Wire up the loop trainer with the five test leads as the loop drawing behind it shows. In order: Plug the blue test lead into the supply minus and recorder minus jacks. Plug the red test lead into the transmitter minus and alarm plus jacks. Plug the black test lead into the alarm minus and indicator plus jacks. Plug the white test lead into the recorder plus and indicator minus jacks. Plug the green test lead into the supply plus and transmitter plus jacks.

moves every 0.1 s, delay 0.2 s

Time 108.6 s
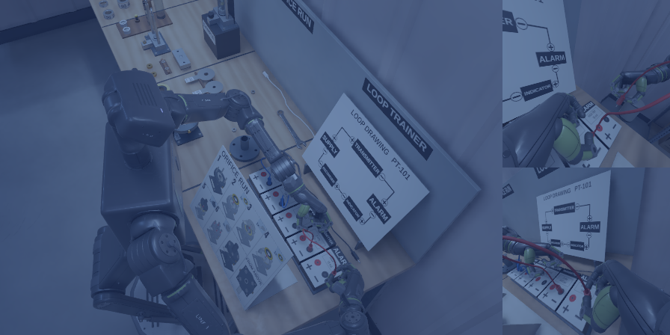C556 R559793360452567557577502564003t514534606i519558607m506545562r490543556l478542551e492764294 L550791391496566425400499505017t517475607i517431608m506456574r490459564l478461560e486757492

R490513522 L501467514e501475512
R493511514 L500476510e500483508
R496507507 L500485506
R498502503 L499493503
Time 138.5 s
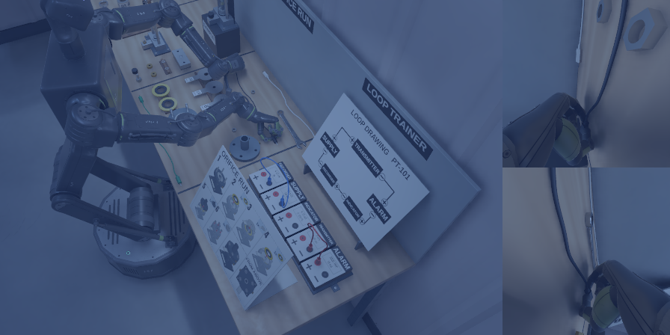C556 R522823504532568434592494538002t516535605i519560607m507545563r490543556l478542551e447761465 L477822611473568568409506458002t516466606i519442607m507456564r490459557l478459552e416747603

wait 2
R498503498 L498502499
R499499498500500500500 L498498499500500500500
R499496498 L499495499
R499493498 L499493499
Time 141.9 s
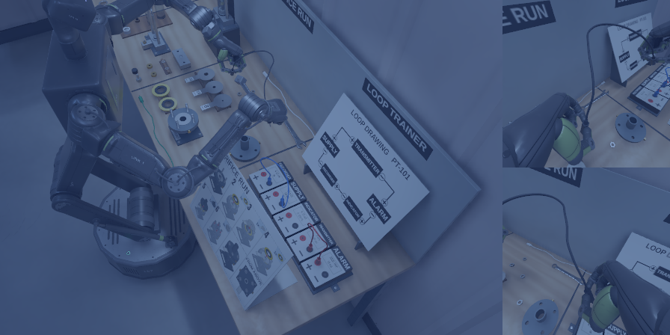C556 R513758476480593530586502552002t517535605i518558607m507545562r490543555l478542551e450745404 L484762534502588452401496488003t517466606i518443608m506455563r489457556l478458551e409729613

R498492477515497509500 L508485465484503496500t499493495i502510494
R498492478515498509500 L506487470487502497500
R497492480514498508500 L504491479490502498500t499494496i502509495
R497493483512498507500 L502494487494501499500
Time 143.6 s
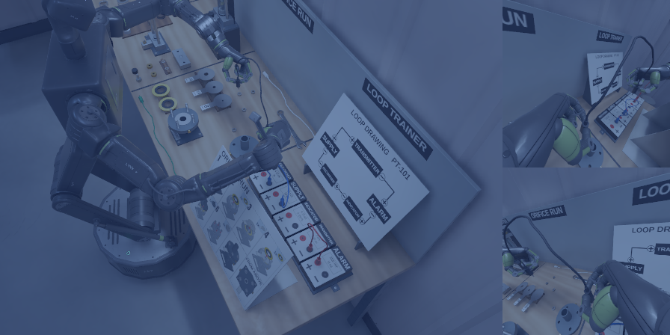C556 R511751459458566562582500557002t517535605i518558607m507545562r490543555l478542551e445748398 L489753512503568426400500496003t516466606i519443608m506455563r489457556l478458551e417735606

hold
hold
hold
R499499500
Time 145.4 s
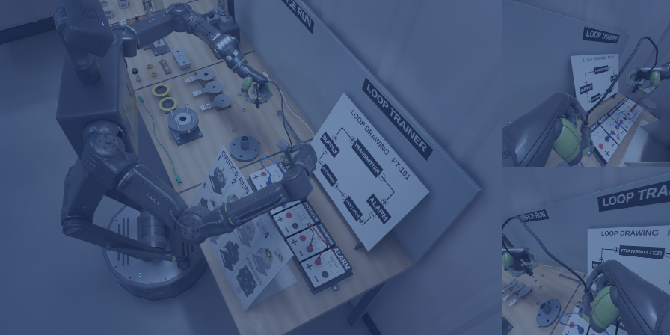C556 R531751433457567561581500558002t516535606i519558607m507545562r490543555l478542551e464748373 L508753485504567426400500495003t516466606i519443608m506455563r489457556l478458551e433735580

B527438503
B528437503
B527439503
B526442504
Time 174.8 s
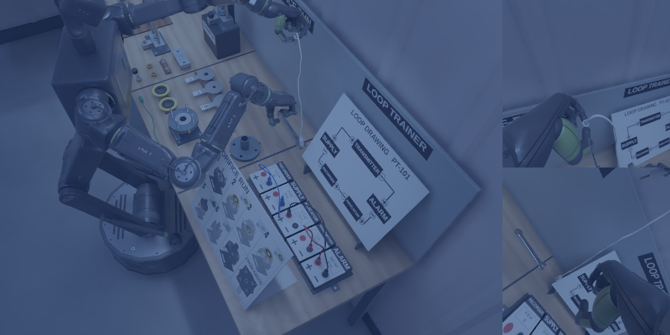C556 R526751468524594477579495561017t517525606i517569608m506544574r490540566l478540559e455739409 L535702507536581455412514455003t516466606i519441607m507455562r489457555l478458551e449706566

L487498499
L490498499
L493498500
L495499501
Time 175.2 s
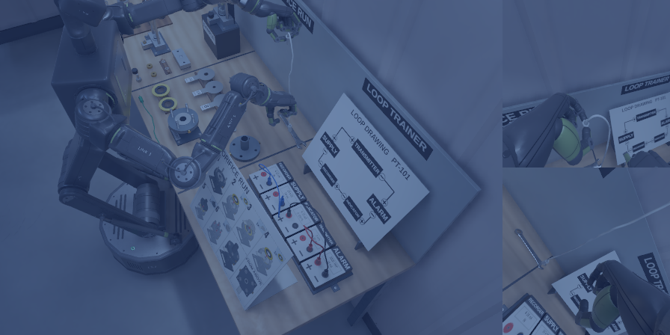C556 R526751468524594477579494561017t517525606i517569608m506544574r490540566l478540559e455739409 L529701506536581454412513454003t516466606i519441607m507455562r489457555l478458551e449705568

hold
hold
hold
hold
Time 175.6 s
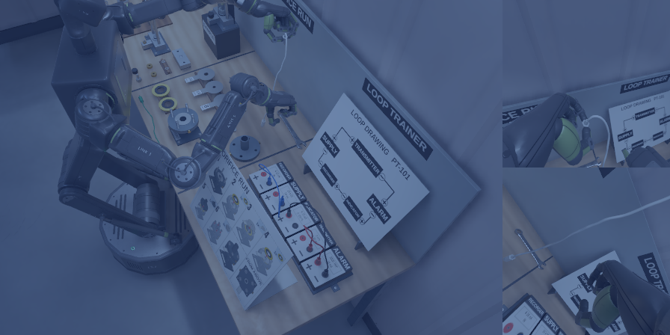C556 R526751468524594477579494561017t517525606i517569608m506544574r490540566l478540559e455739409 L527701506536582454412513454003t516466606i519441607m507455562r489457555l478458551e448706569

L498498501
hold
hold
hold
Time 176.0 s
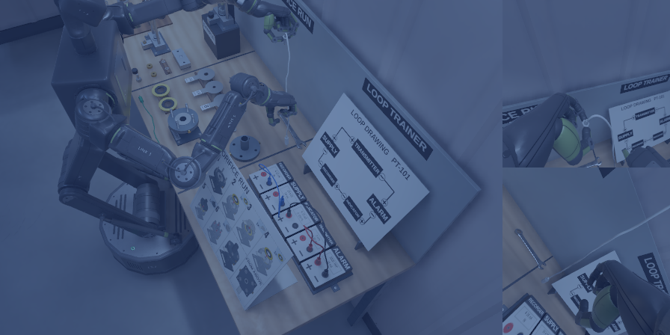C556 R526751468524594477579495561017t517525606i517569608m506544574r490540566l478540559e455739409 L527701506536582454412513454003t516466606i519441607m507455562r489457555l478458551e448706569

hold
hold
hold
hold
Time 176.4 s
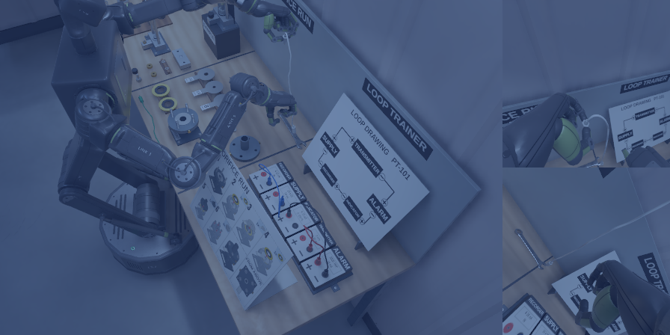C556 R526751468524594477579494561017t517525606i517569608m506544574r490540566l478540559e455739409 L527701506536582454412513454003t516466606i519441607m507455562r489457555l478458551e448706569

hold
hold
hold
hold
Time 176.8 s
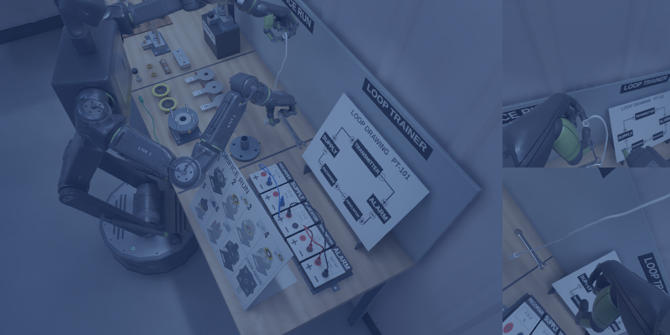C556 R526751468524594477579494561017t517525606i517569608m506544574r490540566l478540559e455739409 L527701506536582454412513455003t516466606i519441607m507455562r489457555l478458551e448705569

hold
hold
hold
hold
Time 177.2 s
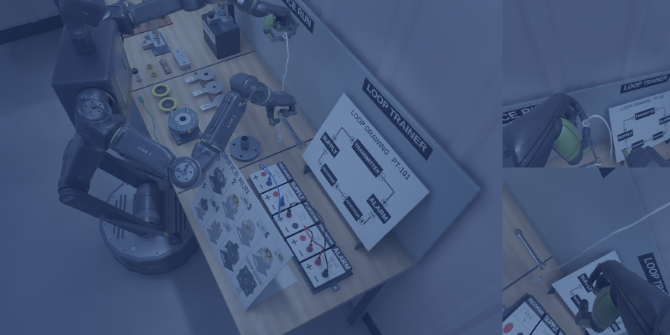C556 R526751468524594477579494561017t517525606i517569608m506544574r490540566l478540559e455739409 L527701506536582454412513455003t516466606i519441607m507455562r489457555l478458551e448706569

hold
hold
hold
hold
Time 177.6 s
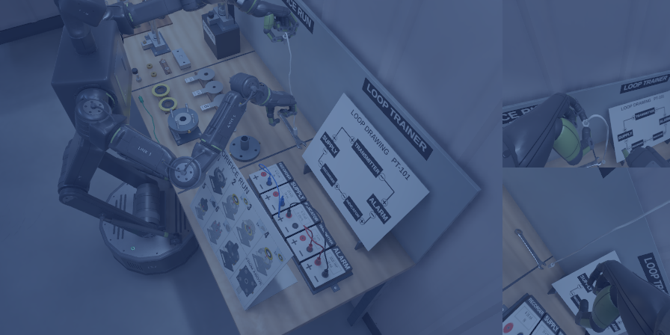C556 R526751468524594477579494561017t517525606i517569608m506544574r490540566l478540559e455739409 L527701506536582454412513455003t516466606i519441607m507455562r489457555l478458551e448706569

hold
hold
hold
hold
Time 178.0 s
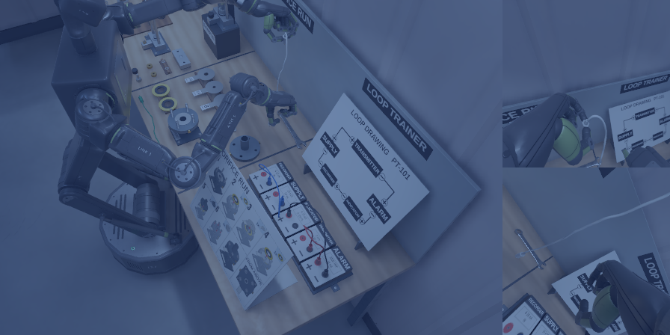C556 R526751468524594477579494561017t517525606i517569608m506544574r490540566l478540559e455739409 L527701506536582454412513455003t516466606i519441607m507455562r489457555l478458551e448706569

hold
hold
hold
hold
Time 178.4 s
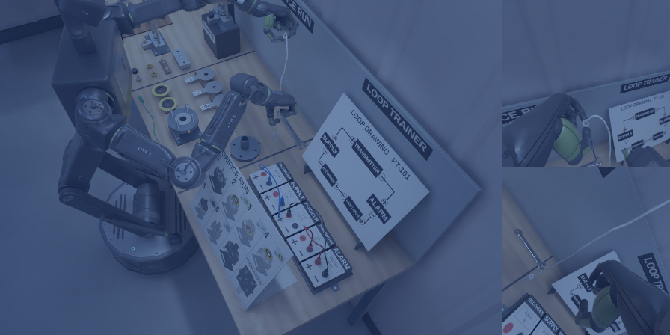C556 R526751468524594477579494561017t517525606i517569608m506544574r490540566l478540559e455739409 L527701506536582454412513455003t516466606i519441607m507455562r489457555l478458551e448706569

hold
hold
hold
hold
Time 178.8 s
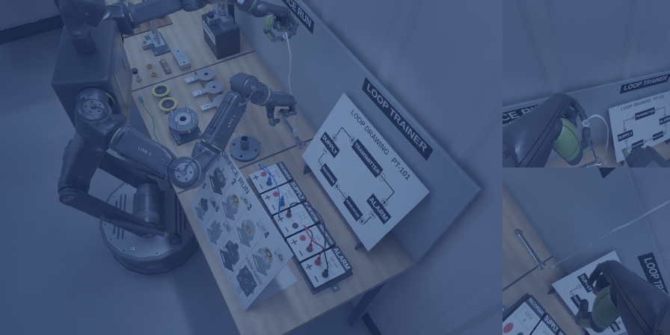C556 R526751468524594477579494561017t517525606i517569608m506544574r490540566l478540559e455739409 L527701506536582454412513455003t516466606i519441607m507455562r489457555l478458551e448706569

hold
hold
hold
hold
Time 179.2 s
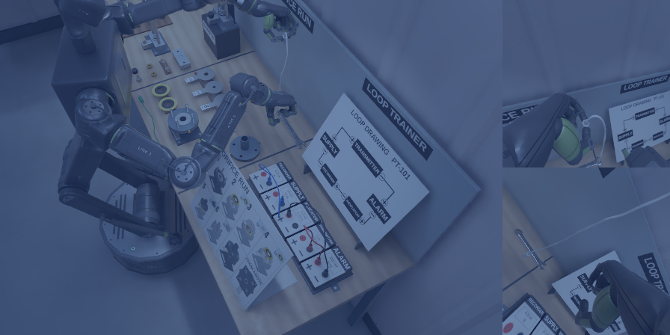C556 R526751468524594477579494561017t517525606i517569608m506544574r490540566l478540559e455739409 L527701506536582454412513455003t516466606i519441607m507455562r489457555l478458551e448706569

hold
hold
hold
hold
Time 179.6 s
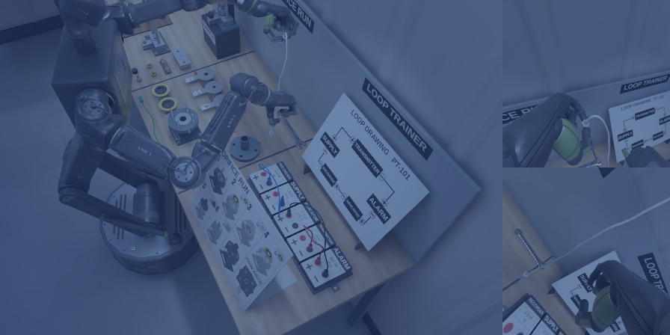C556 R526751468524594477579494561017t517525606i517569608m506544574r490540566l478540559e455739409 L527701506536582454412513455003t516466606i519441607m507455562r489457555l478458551e448706569

hold
hold
hold
hold
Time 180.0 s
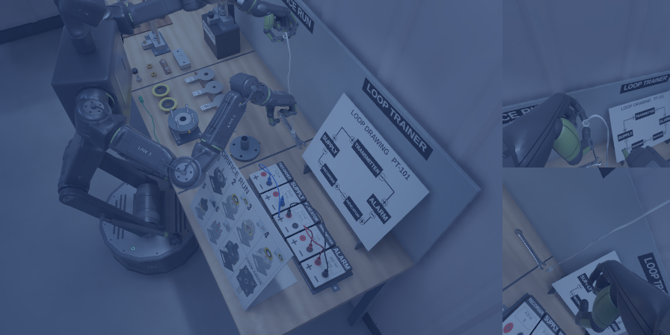C556 R526751468524594477579494561017t517525606i517569608m506544574r490540566l478540559e455739409 L527701506536582454412513455003t516466606i519441607m507455562r489457555l478458551e448706569

hold
hold
hold
hold
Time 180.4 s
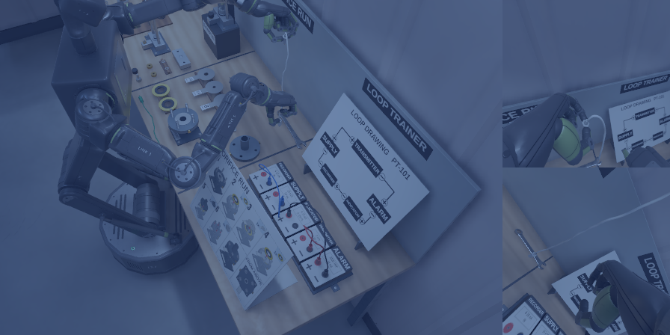C556 R526751468524594477579494561017t517525606i517569608m506544574r490540566l478540559e455739409 L527701506536582454412513455003t516466606i519441607m507455562r489457555l478458551e448706569

hold
hold
hold
hold
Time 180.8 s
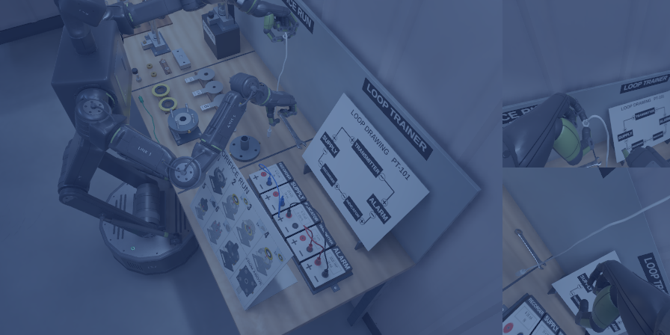C556 R526751468524594477579494561017t517525606i517569608m506544574r490540566l478540559e455739409 L527701506536582454412513455003t516466606i519441607m507455562r489457555l478458551e448706569

hold
hold
hold
hold
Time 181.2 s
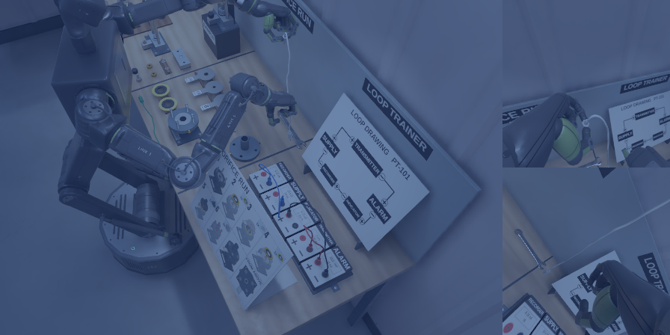C556 R526751468524594477579494561017t517525606i517569608m506544574r490540566l478540559e455739409 L527701506536582454412513455003t516466606i519441607m507455562r489457555l478458551e448706569

hold
hold
hold
hold
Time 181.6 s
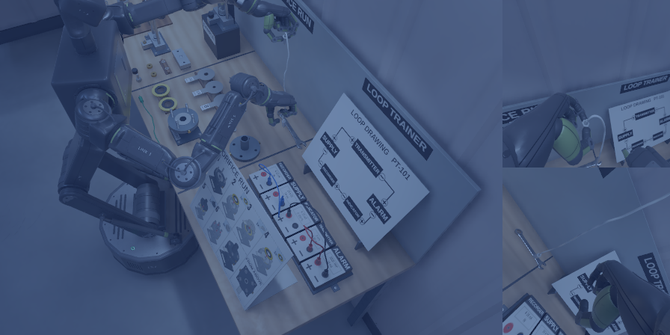C556 R526751468524594477579494561017t517525606i517569608m506544574r490540566l478540559e455739409 L527701506536582454412513455003t516466606i519441607m507455562r489457555l478458551e448706569

hold
hold
hold
hold
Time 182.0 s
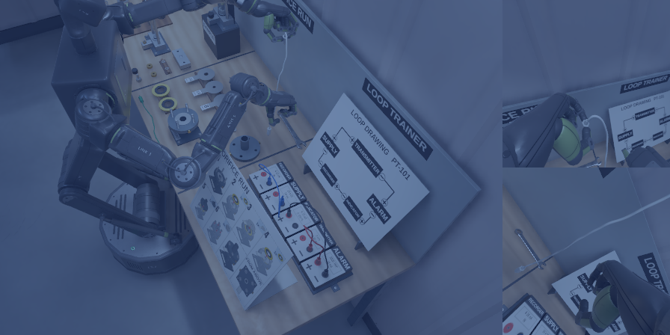C556 R526751468524594477579494561017t517525606i517569608m506544574r490540566l478540559e455739409 L527701506536582454412513455003t516466606i519441607m507455562r489457555l478458551e448706569

hold
hold
hold
hold
